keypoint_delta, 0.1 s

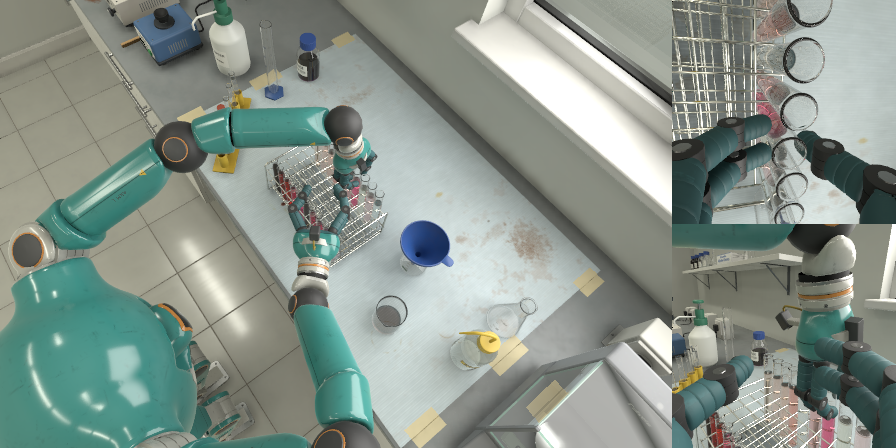R 2 769 437, 9 -6 99, 99 -7 -9, 44, tips 0 -31 145, 12 30 147, -12 30 147. L 86 874 546, 20 97 15, 77 -25 58, 16, tips 0 17 146, 12 -17 147, -12 -16 147. Camera 1042, 4 90 43, 100 -4 0

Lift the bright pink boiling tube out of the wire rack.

R500500500496500500504500500t500500500i500501500m500501500 L500500500497501497504499502t500501500i500501500m500505500
